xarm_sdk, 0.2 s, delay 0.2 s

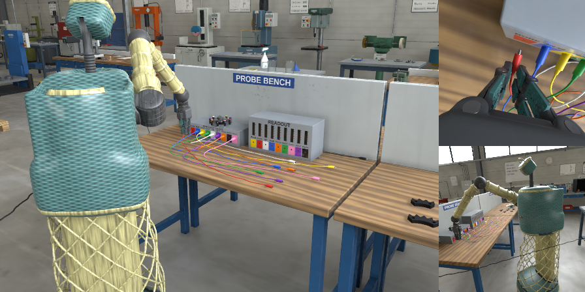R 807 -379 63, 6 -5 -100, -67 -74 0, 13. Base. Camera -1618 -339 774, 94 -10 -32, -11 -99 -2
arm.set_servo_cartesian([806.7, -379.5, 63.2, 179.9, -4.6, -42.2])
arm.set_gripper_position(96)
base.move(0.0, 0.0, 0.0)

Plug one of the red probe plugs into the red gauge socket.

arm.set_servo_cartesian([816.4, -388.6, 62.7, 180.0, -4.6, -42.2])
arm.set_gripper_position(0)
base.move(0.1, 0.0, 0.0)
